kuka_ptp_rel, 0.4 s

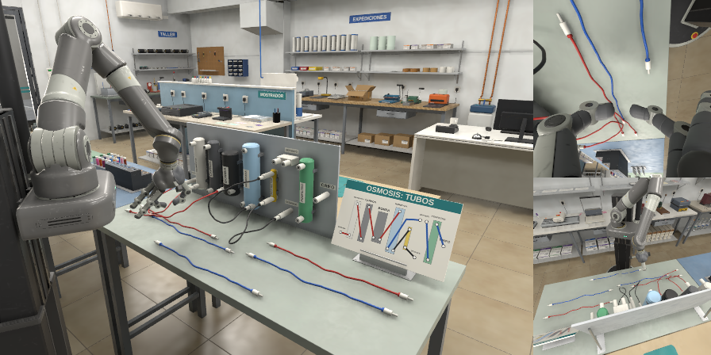R joints -84 41 -48 135 -78 -49 -36, 332 315 142, -4 30 -95, -98 -20 -3, 22, tips 0 -24 158, 30 125 157, 0 22 160, -30 125 157. Torso joints 927. Base. Camera 232 -1011 670, 33 89 -31, 94 -35 -1

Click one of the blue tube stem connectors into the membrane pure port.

PTP_REL {A1 6.33, A2 11.10, A3 7.66, A4 0.11, A5 10.09, A6 -7.12, A7 -19.81}
